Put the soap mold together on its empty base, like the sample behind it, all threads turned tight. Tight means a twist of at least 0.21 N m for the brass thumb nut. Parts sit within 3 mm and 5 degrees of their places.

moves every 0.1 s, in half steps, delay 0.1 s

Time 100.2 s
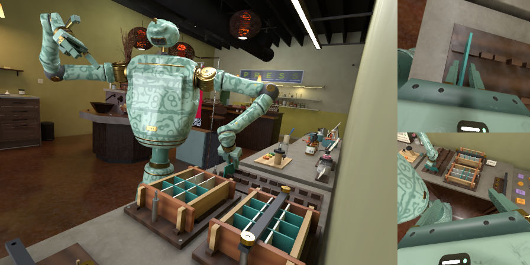C510 R393480455575562477485481403110e319490515 L552589502531586542581500441024e583491499

hold
hold
L500500500500500500476
hold
hold
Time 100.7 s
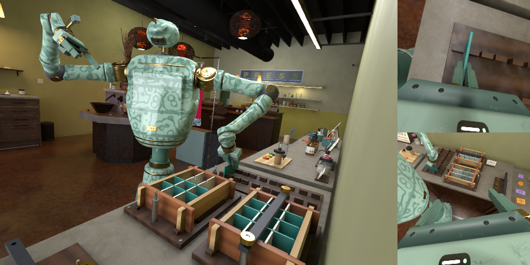C510 R393480455575562477485481403110e319490515 L552589502531586542581500441004e583491499

hold
L500486500
L500464500
L499442494500506500500
L500430484500516500500
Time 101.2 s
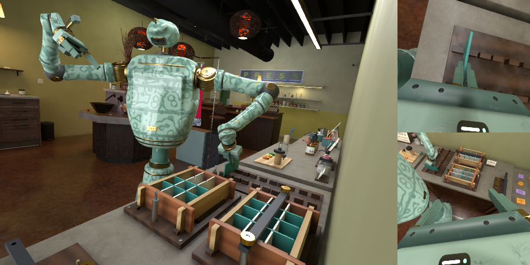C510 R393480455575562477485481403110e319490515 L552582502531586541580500440005e584487502

L499430469500528500500
L496438456500536502500
L492450447498538501500
L487460441498540501500
L480466436500540502500
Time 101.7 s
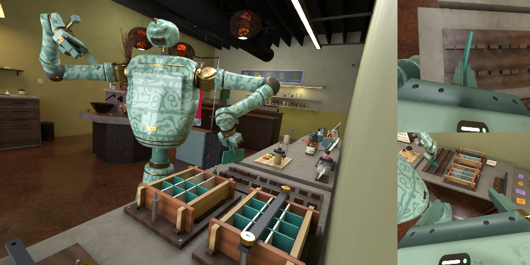C510 R393480455575562477485481403110e319490515 L551567490540587529559500419004e585483503

L477472433500540502500
L475476432498540501500
L472480434498540501500
L468484435500538502500
L466486435500538502500
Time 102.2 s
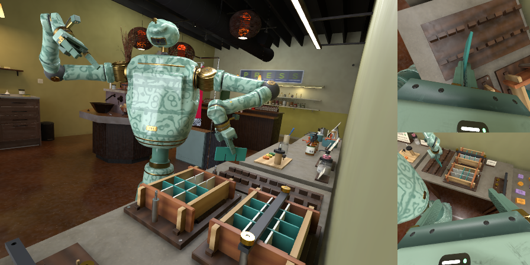C510 R393480455575562477485481403110e319490515 L544561473547588513527500404004e581489493

L464490434500538502500e478514454
L462492436499540504500e477512458
L459492437499540504500
L459494439499538504500
L456496440500538502500
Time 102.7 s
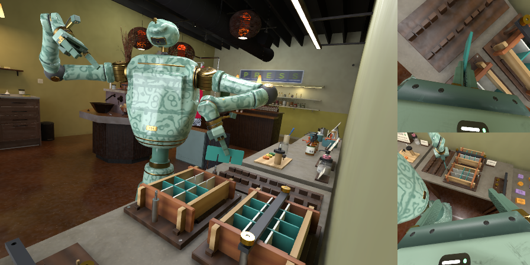C510 R393480455575562477485481403110e319490515 L535559458546589498495500400004e576493484

L454498442500540502500
L450500443499540504500
L449502445499538504500
L449504447500538502500
L450506451500538502500
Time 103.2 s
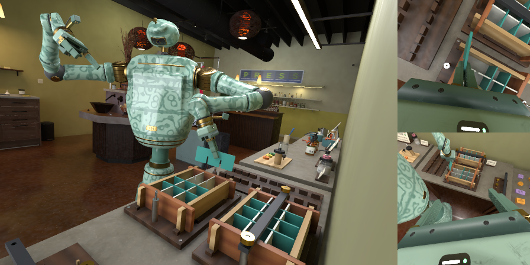C510 R393480455575562477485481403110e319490515 L522559442541590482461500408004e569498475

L450510458501532504500
L456516467501524502500
L466520478500516502500
L484520490
L494516499
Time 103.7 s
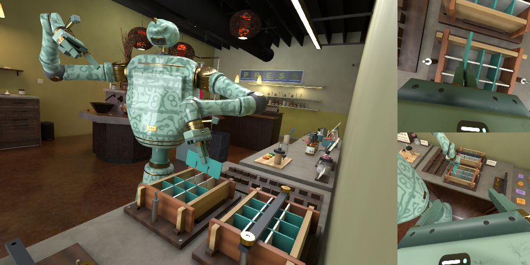C510 R393480455575562477485481403110e319490515 L512563433535590474441499419004e561503469

hold
L500500502500500500500
hold
hold
L502506500
L502514500
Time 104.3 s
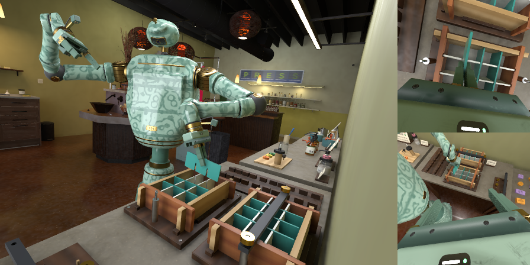C510 R393480455575562477485481403110e319490515 L511565433534590474441499419004e561505469

L502520500
L502520500
L502514499
L502508499
L502504499498500500500
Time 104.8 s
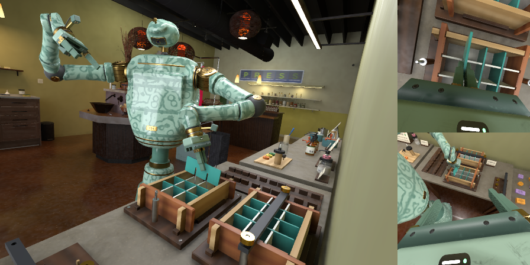C510 R393480455575562477485481403110e319490515 L512569433534590474441499419004e561507470

L502504499497500497500
L500506502496500493500
L497512503494500490500
L495522505492500490500
L495530505494500492500
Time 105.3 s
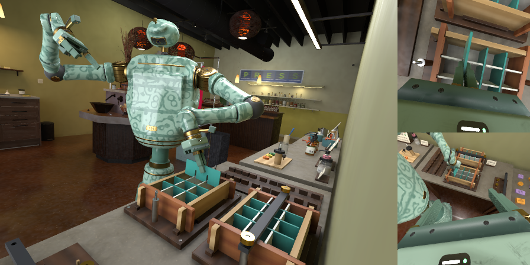C510 R393480455575562477485481403110e319490515 L512572433539587471441499419004e559509469

L497540503497500495500
L500544502
L500542500
L500536500
L500526502
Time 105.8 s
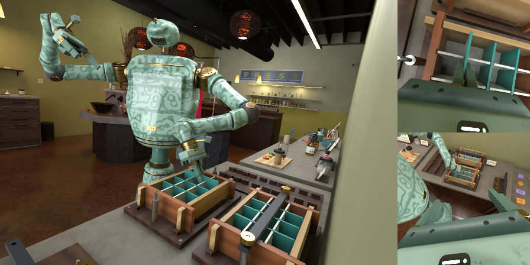C510 R393480455575562477485481403110e319490515 L511583433542585469441500419004e555515469

L500516502
hold
L500502502
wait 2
L500502500500500500520
hold
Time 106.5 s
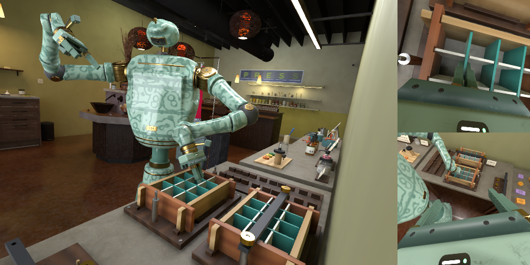C510 R393480455575562477485481403110e319490515 L511585433542585469441499419005e554516470

hold
hold
L501482502
L502456500
L500430500
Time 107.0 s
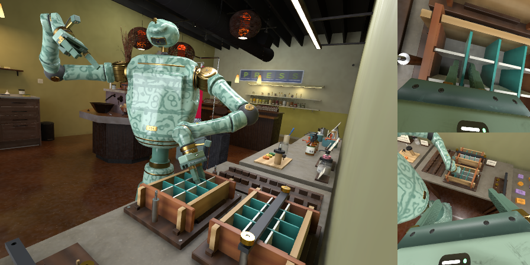C510 R393480455575562477485481403110e319490515 L511583433542585469441499419025e555515469

L500414500
L500412500
L500422500
L500440500
L500456500
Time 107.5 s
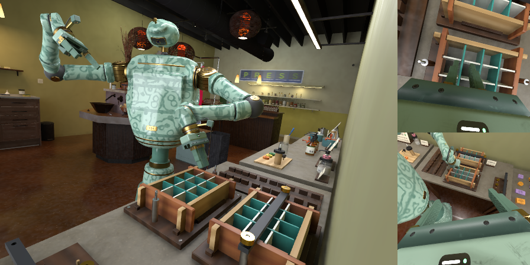C510 R393480455575562477485481403110e319490515 L511563433542585468441499419025e558505467

L500472500
hold
hold
L502500500
hold
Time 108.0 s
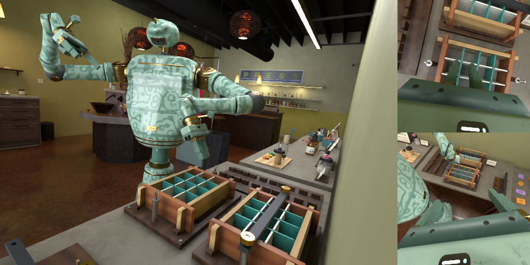C510 R393480455575562477485481403110e319490515 L511558433542585469441499419025e558503466

B500500502
B501499508
B503497518
B506495529
B507493539
B509492548
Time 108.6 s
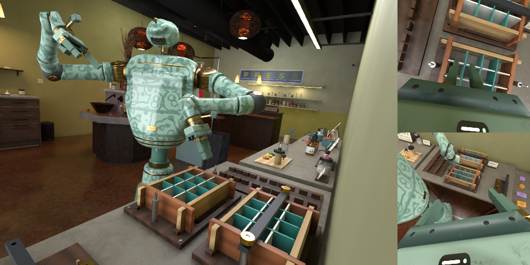C510 R396480451576562480490481402110e319490508 L515558436543585471445499417025e561503470

B510491556
B512490564
B513489570
B514488575
B514488579
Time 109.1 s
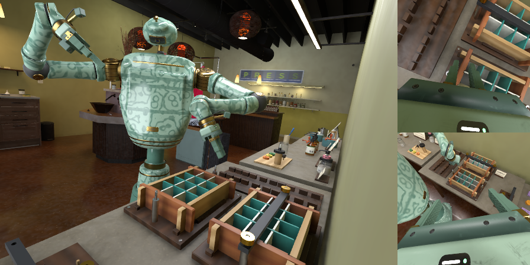C510 R413480435579562499513481403110e326490468 L532558448549585482466499406025e569503495

B515487583
B515487584
B516487584
B516487583
B515487580
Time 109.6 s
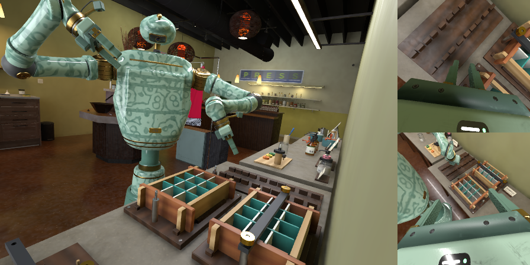C510 R439480421575562522541481411110e347490427 L549558469552585497496499400025e570503526

B514488576
B513489572
B512490566
B511491559
B509492551
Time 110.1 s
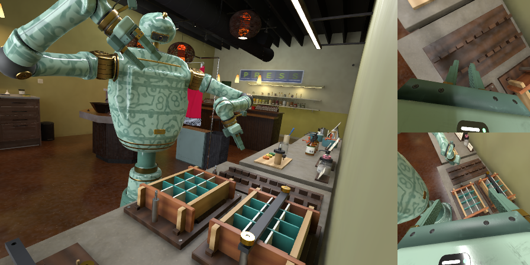C510 R463480416568562540562481423110e368490403 L558558489551585510520499402025e566503546

B507493543
B506494533
B504496524
B502498513
hold
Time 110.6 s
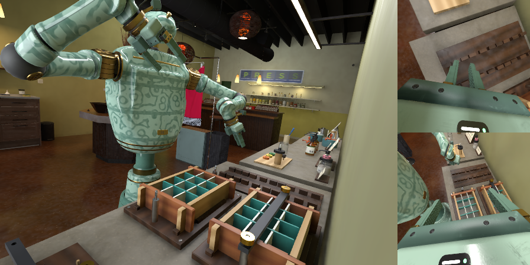C510 R477480416561562549572481434110e386490388 L561558503549585517534499406025e560503561

hold
hold
hold
hold
hold
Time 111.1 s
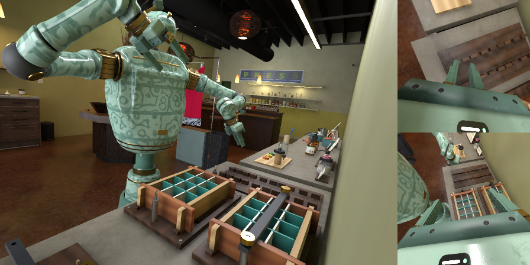C510 R478480416561562549573481434110e386490388 L561558503549585518535499406025e560503561

hold
R490520479500504500460
R479544456500510502460
R472564436499522504460
R470574427498532508472
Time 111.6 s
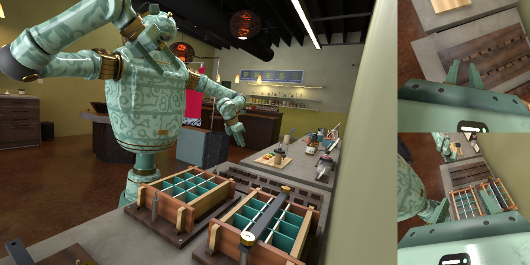C510 R475486410563562546569482430062e382491390 L561558503549585518535499406025e560503561

R468578425500538508500
R469578423500538508500
R467580422500538508500
R467580422500538508500
R465578422502540509500
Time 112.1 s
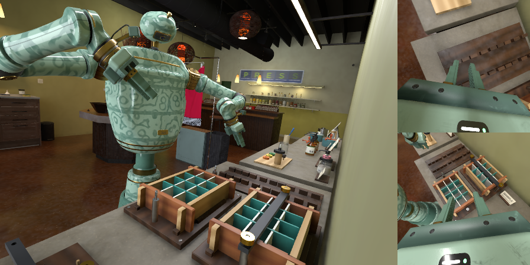C510 R467508388571567522541487410044e361490398 L561558503549585518535499406025e560503561

R465578422502540509500
R465578422502538509500
R465576420503538507500
R464574418503540507500
R462574417503540507500
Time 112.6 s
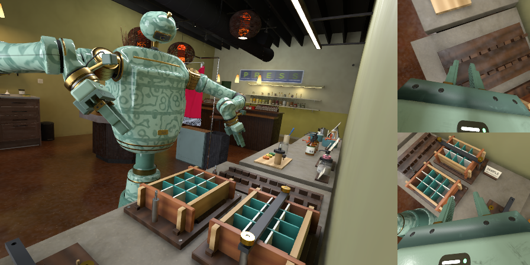C510 R458529367570571499507492401044e355489401 L561558503549585518535499406025e560503561

R462574417503538507500
R461572419505538505500
R461572419505540505500
R463574420505540505500
R463574421505538505500
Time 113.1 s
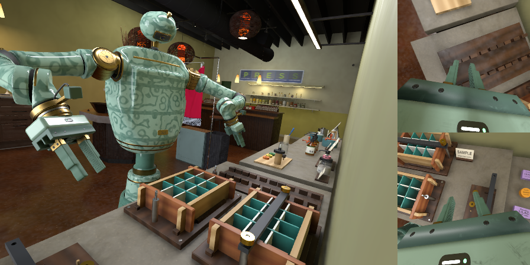C510 R449546347564575481477496403044e357493401 L561558503549585518535499406025e560503561

R463576421505538505500
R465578428505538503500
R469578437505536503500
R478572454505528503500
R486562470501520502500
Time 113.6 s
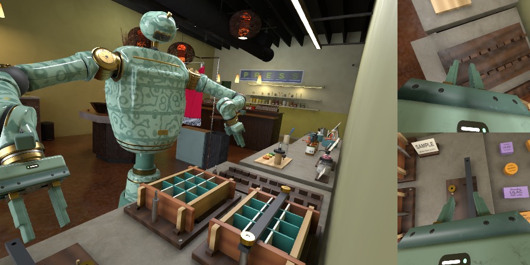C510 R440568328552578466445500416044e366506400 L561558503549585518535499406025e560503561

R495546485500512500500
R499528496
R500512500
hold
R502500500
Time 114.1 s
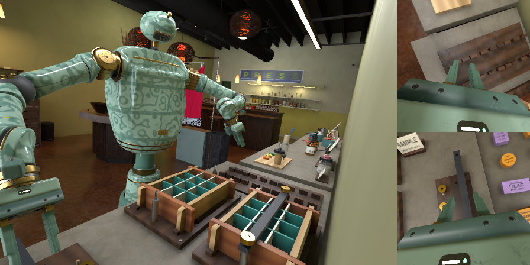C510 R439575326550579464441500419044e368510400 L561558503549585518535499406025e560503561

hold
R502502500
R507512497
R511528496502500499500
R509544498
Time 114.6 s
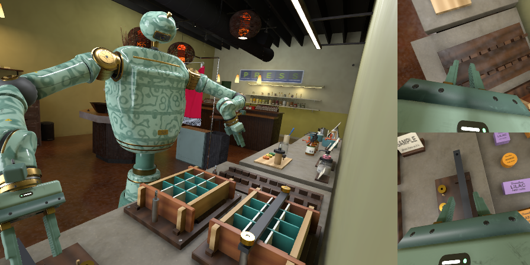C510 R441578325550579464441501419044e371512400 L561558503549585518535499406025e560503561

R504554499
R500552500
R500542502
R500530502
R500520502
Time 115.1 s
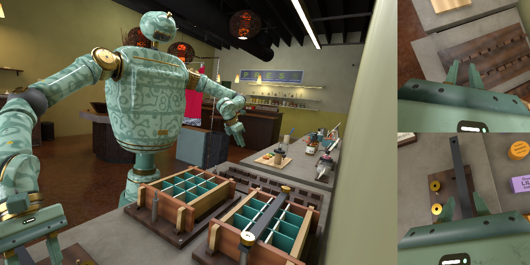C510 R441589325551579464441501419044e376518401 L561558503549585518535499406025e560503561

R500510500
hold
hold
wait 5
R500498502500500500460
R500498502500500500460
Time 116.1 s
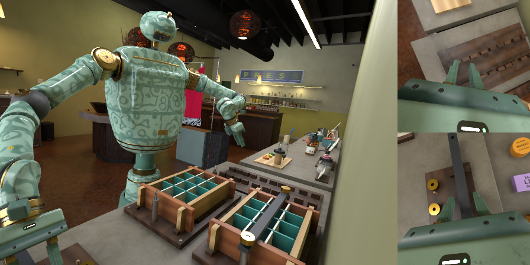C510 R441591325551579464441501419044e378520401 L561558503549585518535499406025e560503561

R498498500500500500461
hold
R501486502
R504466507500498500500
R513446522500490500500
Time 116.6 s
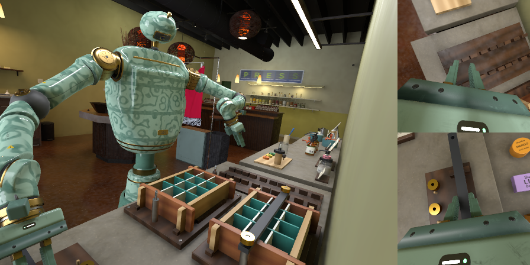C510 R441589325551579464441501419023e376518401 L561558503549585518535499406025e560503561

R528438546500478500500
R543438563500468500500
R549446573500462498500
R552454578500460498500
R553460580502460500500
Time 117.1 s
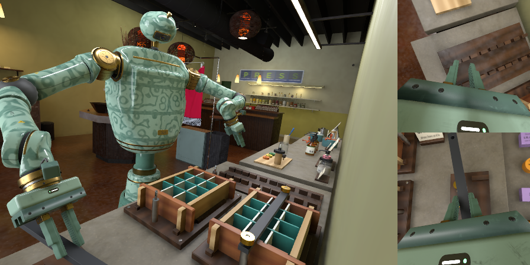C510 R450575339558578477462501408023e368510400 L561558503549585518535499406025e560503561

R553464582502460500500
R555468583500460498500
R554472585500462498500
R554474587500462500500
R552476586500460500500
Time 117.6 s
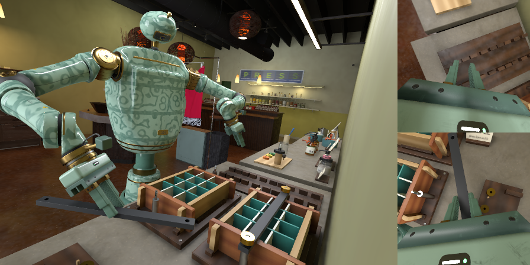C510 R462568358562579496493500400023e369508399 L561558503549585518535499406025e560503561

R554480587502460499500
R554484587502462499500
R552484584500462500500
R550486586500462500500
R552488586500462500500
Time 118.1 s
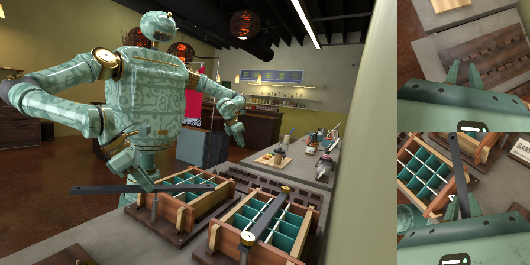C510 R477562383558579519531500405023e378511397 L561558503549585518535499406025e560503561

R552492586500460498500
R550494586500462498500
R550496586500462500500
R550498586500462500500
R548502583502462500500
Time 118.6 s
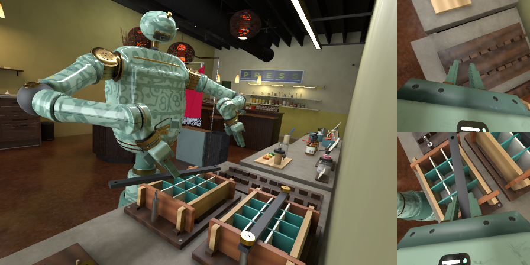C510 R489561403550579536559500419023e390514395 L561558503549585518535499406025e560503561

R547506581500464500500
R541510571500470500500
R533516559500480498500
R521520540500490498500
R511518521500496500500
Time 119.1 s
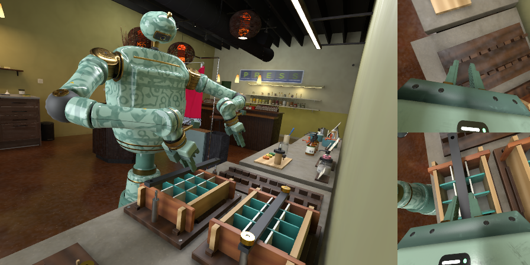C510 R501564424537579549580500440023e408518397 L561558503549585518535499406025e560503561

R503512507
hold
R498500500
hold
hold
R500502500
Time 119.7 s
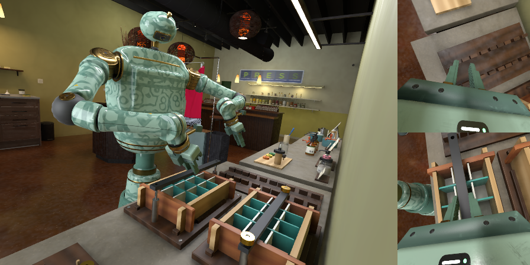C510 R502567425536579550581500441023e409519398 L561558503549585518535499406025e560503561

R500508500
R500510502500500498500
R498510501
R498508500
R500508500
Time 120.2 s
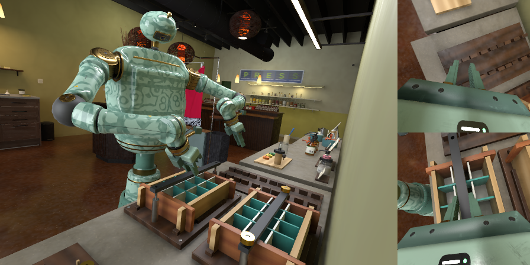C510 R502569425537579550581500441023e409520398 L561558503549585518535499406025e560503561

R500506500
hold
hold
R500500502
hold
hold
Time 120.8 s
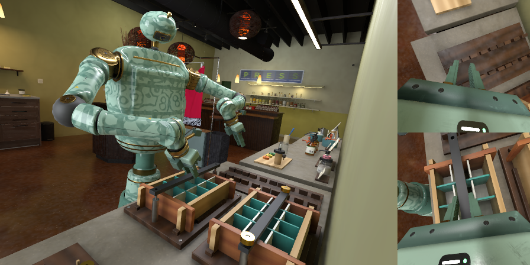C510 R502570425537578550581500441023e409521399 L561558503549585518535499406025e560503561

R500502500
R500506500
R499510504
R497510505
R500506500
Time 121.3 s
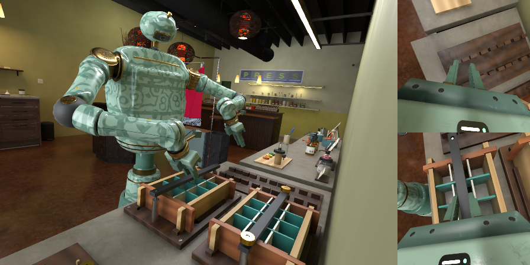C510 R502572425537579550581500441023e409521399 L561558503549585518535499406025e560503561

R503504495
R500504498
R497504505
R498506501
R501506496
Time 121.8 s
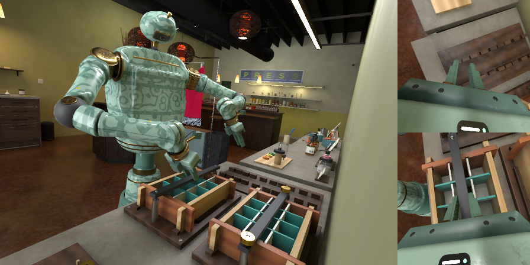C510 R502573425537578550581499441023e409522399 L561558503549585518535499406025e560503561

R501510496
R500512500
R498518501
R498522501
R498524501
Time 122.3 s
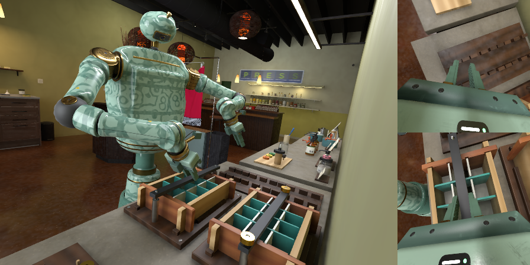C510 R502573425537578550581499441023e410522399 L561558503549585517535499406025e560503561

R498526501
hold
hold
R498522501
R498516501
R502512500
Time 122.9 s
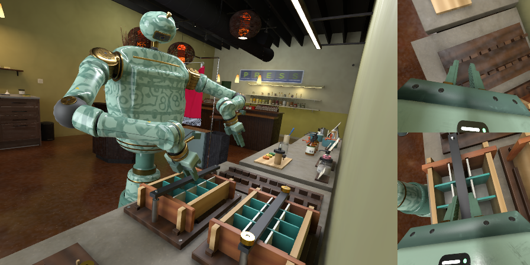C510 R502573425538578550581499441023e409522399 L561558503549585517535499406025e560503561

R504508501
R498508501
R493510503
R498510501
R502512500
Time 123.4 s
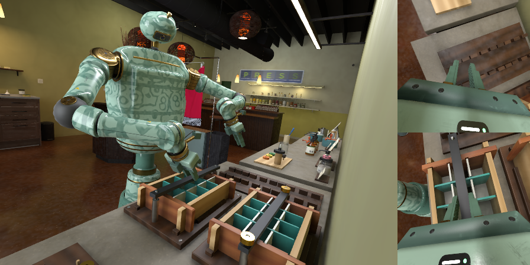C510 R502573425538578550581499441023e409522399 L561558503549585518535499406025e560503561

R498512501
R494514501
R494518501
R498522501
R498524501
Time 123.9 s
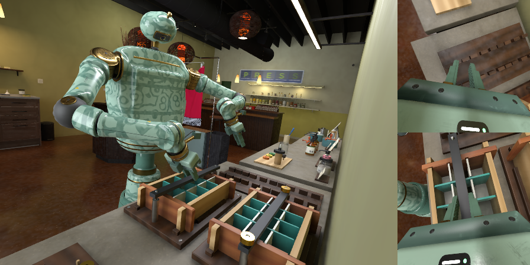C510 R502573425538578550581499441023e409522399 L561558503549585518535499406025e560503561

R498526501
hold
hold
R498522501
R498516501
R497512505
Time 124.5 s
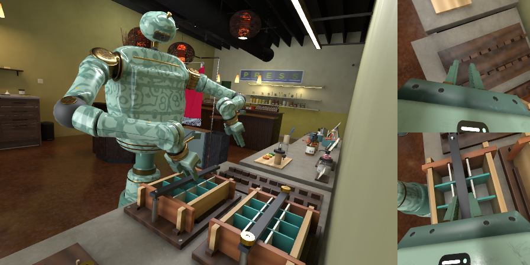C510 R502573425538578550581499441023e409522399 L561558503549585517535499406025e560503561

R496508507
R498508501
R501510494
R500510500
R497512505
